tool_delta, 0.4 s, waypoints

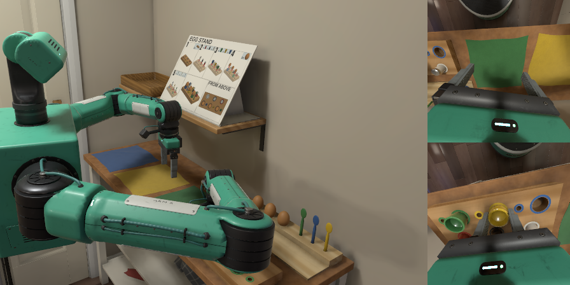R 32 682 939, 0 100 0, -59 0 81, 43. L -143 563 1217, 0 100 0, -39 0 92, 110. Base. Camera 741, 1 35 93, 100 -3 0

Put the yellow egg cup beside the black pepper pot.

R500499500500500500521 L500500500500500500500
